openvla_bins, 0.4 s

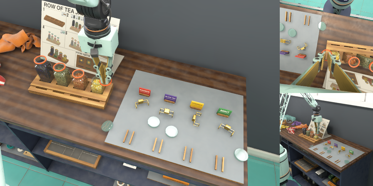R -149 -65 922, -2 63 78, -97 -20 14, 13. Base. Camera 1656, 4 -62 -78

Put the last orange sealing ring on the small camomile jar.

98 114 143 128 128 128 19 128 128 128
